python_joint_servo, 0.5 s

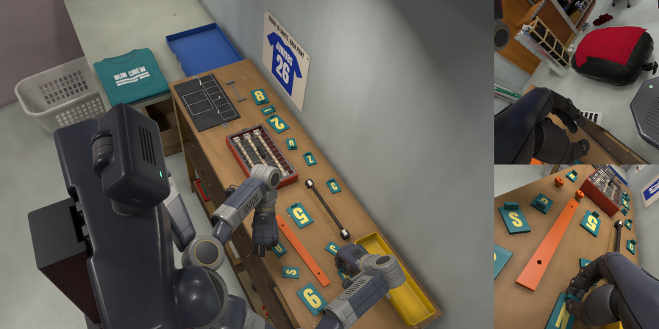R joints 33 56 -63 52 84 -81 -82, 551 -167 22, 0 0 -100, -2 100 0, 2, tips 15 38 124, 23 56 125, 7 56 125, -10 40 60, -21 39 54. L joints -74 71 99 100 -47 -115 -140, 333 -7 83, 0 0 -100, 44 90 0, 16, tips 15 -31 125, 24 -62 125, 6 -62 125, -10 -40 66, -21 -39 60. Torso joints 634. Base. Camera 58 -493 1243, 26 54 -80, 90 -43 0
right.servo_j([0.572, 0.982, -1.105, 0.916, 1.474, -1.418, -1.436])
right.gripper.move(0.002)
right.move_thumb(0.015, 0.038, 0.124)
right.move_index(0.023, 0.056, 0.125)
right.move_middle(0.007, 0.056, 0.125)
right.move_ring(-0.010, 0.040, 0.060)
right.move_little(-0.021, 0.039, 0.054)
left.servo_j([-1.293, 1.239, 1.726, 1.750, -0.817, -2.003, -2.449])
left.gripper.move(0.016)
left.move_thumb(0.015, -0.031, 0.125)
left.move_index(0.024, -0.062, 0.125)
left.move_middle(0.006, -0.062, 0.125)
left.move_ring(-0.010, -0.040, 0.066)
left.move_little(-0.021, -0.039, 0.060)
torso.move(0.634)
base.move(0.000, 0.000, 0.000)

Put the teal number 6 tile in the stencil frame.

right.servo_j([0.607, 1.020, -1.091, 0.975, 1.487, -1.476, -1.390])
right.gripper.move(0.000)
right.move_thumb(0.016, 0.052, 0.120)
right.move_index(0.022, 0.049, 0.123)
right.move_middle(0.006, 0.049, 0.122)
right.move_ring(-0.010, 0.041, 0.057)
right.move_little(-0.021, 0.040, 0.052)
left.servo_j([-1.307, 1.340, 1.794, 1.689, -0.862, -1.853, -2.356])
left.move_index(0.023, -0.062, 0.125)
left.move_middle(0.006, -0.062, 0.126)
left.move_ring(-0.010, -0.041, 0.066)
left.move_little(-0.021, -0.040, 0.060)
